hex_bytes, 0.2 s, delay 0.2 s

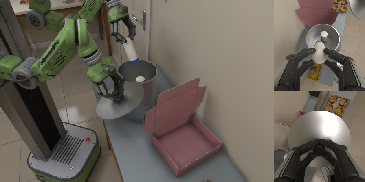R -76 516 532, 41 91 -11, -64 20 -74, 0, tips 20 -5 144, 18 6 145, -18 5 145, -18 -6 145. L -52 487 878, 33 87 -37, -81 6 -58, 20, tips 19 18 145, 18 -18 145, -18 -20 146, -18 21 146. Base. Camera 881, -1 68 73, 100 1 0

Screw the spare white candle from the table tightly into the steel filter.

8047FE806800800800FFF80080080080080080080080080080080080086B7FE90080C63566BF51800800800800800800800800800800800800800800800
